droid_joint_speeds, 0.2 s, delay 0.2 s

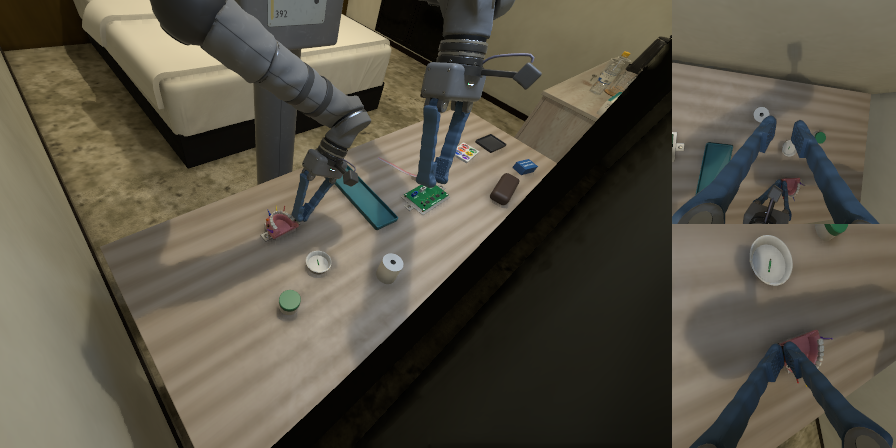R joints 96 24 -127 104 107 -99 112, 494 -218 48, 10 -47 -88, -1 -88 47, 1. L joints 100 -7 -90 44 -117 88 29, 712 -123 307, 35 -20 -91, -1 -98 21, 22. Camera 896 -529 609, -45 49 -75, 60 79 16

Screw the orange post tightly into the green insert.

[0.11, -0.05, -0.14, 0.02, 0.02, 0.16, 1.30, 1.00, 0.00, 0.00, 0.00, -0.01, 0.00, 0.00, 0.00, 0.82]
